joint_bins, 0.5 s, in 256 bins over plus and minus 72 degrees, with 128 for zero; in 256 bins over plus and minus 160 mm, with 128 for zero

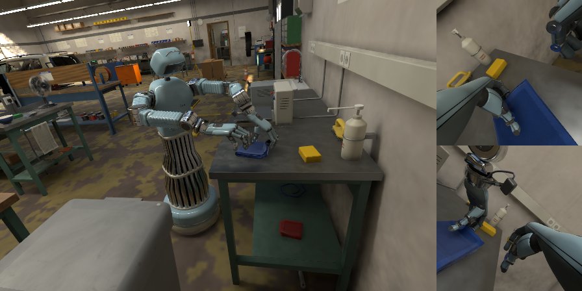R joints 90 44 -74 59 112 -23 -23, 783 -11 988, 23 20 -95, 71 64 30, 34, tips 16 64 127, 25 114 127, 7 114 127, -11 115 122, -28 118 107. L joints 95 37 -71 51 64 -80 66, 738 149 925, -28 -17 -94, -81 -48 33, 64, tips 16 -49 128, 25 -129 127, 7 -129 127, -11 -130 122, -28 -133 106. Torso joints 314. Camera 1452 -526 1417, -77 46 -44, 56 82 -12

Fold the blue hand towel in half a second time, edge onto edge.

128 128 128 128 128 128 128 79 128 128 128 128 128 128 128 128 128 128 128 128 128 128 128 128 127 128 125 128 129 126 110 128 121 128 128 136 128 128 136 128 128 136 128 128 135 128 128
